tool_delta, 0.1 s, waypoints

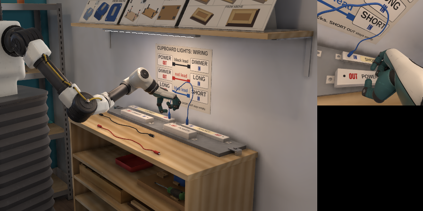R 55 452 1725, 19 98 7, 97 -20 16, 12, tips 17 28 107, 17 66 108, 6 43 75, -10 40 66, -22 39 60. Base. Camera 568, 0 24 97, 100 0 0

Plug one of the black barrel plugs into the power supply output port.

R505464499498464476501t500500500i500500500m500500500r500500500l500500500 B500500500
